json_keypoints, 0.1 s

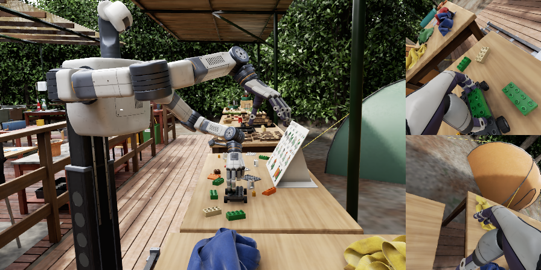R 620 77 354, 0 0 -100, 100 0 0, 96, tips 15 -12 123, 21 106 124, 4 106 125, -13 107 122, -28 104 102. L 401 278 58, 0 0 -100, -38 93 0, 58, tips 16 -9 124, 24 -82 125, 6 -82 125, -10 -43 56, -22 -42 51. Base. Camera 905 -874 468, -48 87 -15, 88 48 -4
{"right": {"points": [619.9, 77.4, 474.4, 562.0, 77.4, 354.4, 678.0, 77.4, 354.4], "thumb": [15.0, -12.0, 123.1], "index": [21.1, 105.6, 124.2], "middle": [4.0, 106.3, 125.3], "ring": [-12.5, 106.7, 121.6], "little": [-28.1, 104.4, 102.2]}, "left": {"points": [400.4, 278.6, 178.5, 385.8, 314.4, 58.3, 415.3, 242.0, 58.6], "thumb": [15.7, -9.0, 124.4], "index": [24.1, -82.1, 125.5], "middle": [6.0, -82.4, 125.0], "ring": [-9.9, -42.8, 56.2], "little": [-21.8, -41.9, 50.8]}, "base": [0.0, 0.0, 0.000]}

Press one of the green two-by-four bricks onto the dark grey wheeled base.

{"right": {"points": [620.2, 77.6, 474.2, 562.2, 77.6, 354.2, 678.2, 77.6, 354.2]}, "left": {"points": [400.5, 278.5, 176.0, 388.7, 307.3, 55.9, 412.3, 249.2, 56.0], "thumb": [18.2, -49.0, 114.9], "index": [22.2, -61.6, 122.0], "middle": [6.0, -63.4, 120.5], "ring": [-10.1, -42.6, 56.0], "little": [-21.8, -41.9, 51.8]}}
